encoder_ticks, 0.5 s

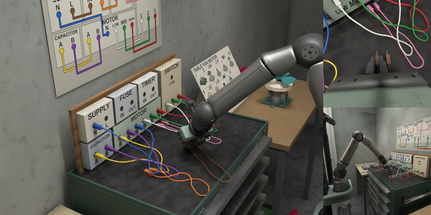R joints 23 24 33 114 -69 35 92, 602 -32 978, 49 -30 -82, -52 -85 0, 12. Torso joints 497. Camera -7 1069 1732, 49 -76 -43, -85 -53 -3
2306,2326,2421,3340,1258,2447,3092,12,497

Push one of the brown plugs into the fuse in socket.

2356,2283,2475,3318,1363,2441,2924,0,497
